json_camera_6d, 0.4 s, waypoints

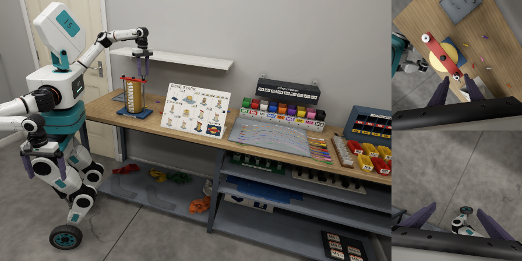R -649 200 1061, -7 88 46, -100 -7 -3, 128. L -352 -382 1628, -7 88 46, 73 -27 63, 46. Base. Camera 750, 7 -88 -46
{"right": {"position": [-0.649, 0.200, 1.061], "rotation": [-0.006, 0.462, -0.887, -0.997, -0.068, -0.029], "gripper": 0.128}, "left": {"position": [-0.352, -0.382, 1.628], "rotation": [-0.684, -0.382, 0.621, 0.726, -0.272, 0.632], "gripper": 0.046}, "base": [0.000, 0.000, 0.000]}

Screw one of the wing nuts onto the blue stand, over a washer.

{"right": {"position": [-0.649, 0.199, 1.061], "rotation": [-0.006, 0.462, -0.887, -0.997, -0.068, -0.029], "gripper": 0.128}, "left": {"position": [-0.352, -0.383, 1.627], "rotation": [-0.993, -0.024, -0.112, -0.088, -0.466, 0.880], "gripper": 0.046}, "base": [0.000, 0.000, 0.000]}
